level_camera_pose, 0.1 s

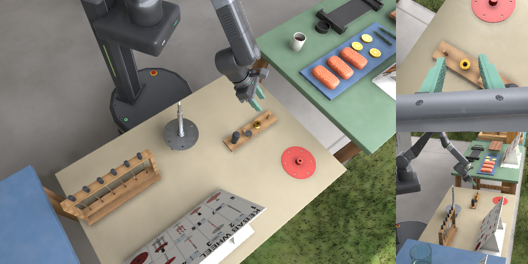R 257 821 538, 61 77 -19, -31 1 -95, 46. Base. Camera 1000, 3 89 45, 100 -3 0
R564705385561577481469501405046 B500500500

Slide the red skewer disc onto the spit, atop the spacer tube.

R574709377560577478466500406046
